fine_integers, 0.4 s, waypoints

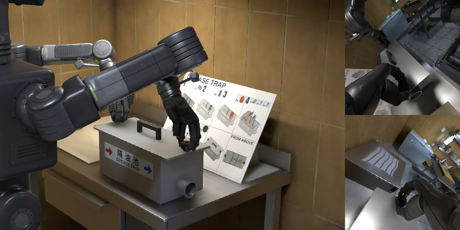R 450 -194 172, -1 0 -100, -14 -99 0, 26, tips 14 26 124, 24 67 125, 6 66 125, -10 43 56, -22 42 51. L 454 142 172, 0 -1 -100, 13 99 -1, 26, tips 16 -26 124, 24 -67 125, 6 -67 125, -10 -42 56, -22 -41 51. Base. Camera -600 -1310 723, 64 71 -29, 75 -66 1
44970,-19440,17166,-31337,2137,91,2564,1413,2589,12440,2431,6695,12547,612,6610,12534,-997,4312,5564,-2183,4197,5081,45410,14189,17204,-2059,-31316,100,2596,1552,-2588,12433,2392,-6665,12503,554,-6703,12520,-978,-4215,5613,-2173,-4137,5128,0,0,0

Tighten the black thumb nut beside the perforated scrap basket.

44970,-19440,17166,-31247,-3405,125,3272,1435,2172,12442,2438,7139,12548,613,7078,12528,-1003,4226,5656,-2114,4114,5135,45342,14147,17190,3405,-31190,-29,3228,1639,-2237,12435,2390,-7069,12494,554,-7116,12514,-998,-4125,5658,-2047,-3957,5276,-16,-31,0
